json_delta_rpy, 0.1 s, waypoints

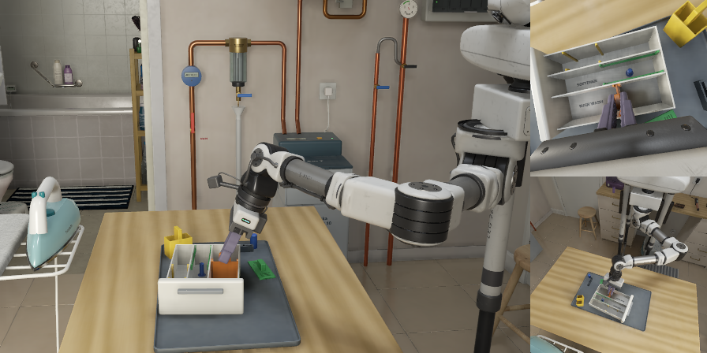R 773 -41 68, 41 -5 -91, -10 -99 1, 8. Camera 850 1208 604, -12 -95 -28, -99 12 1

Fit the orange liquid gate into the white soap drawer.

{"arm": {"position": {"x": -0.1, "y": 0.1, "z": -0.8}, "rotation": {"roll": 0.5, "pitch": -0.2, "yaw": 0.0}, "grip": 0.19}}
